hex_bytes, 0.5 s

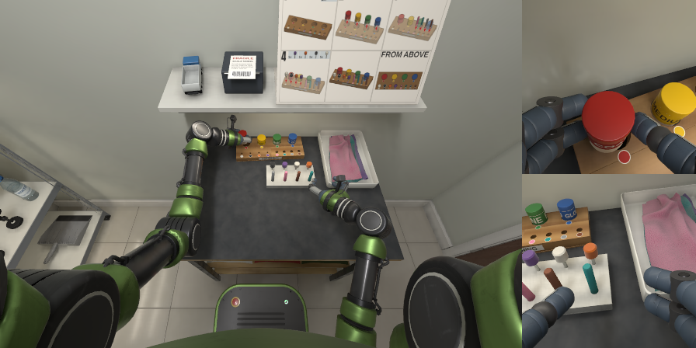R 224 656 386, 2 52 85, 100 1 -3, 54, tips 0 -36 146, 12 35 146, -12 35 146. L -81 699 644, 30 64 70, 92 0 -39, 30, tips 0 23 145, 12 -24 147, -12 -23 146. Base. Head 0 57. Camera 787, 0 84 54, 100 0 0

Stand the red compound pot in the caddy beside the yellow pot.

80080080080080080091F80080080080080080080080080080583583A7E57FC817E1F80080080080080080080081A7F1800800800800800
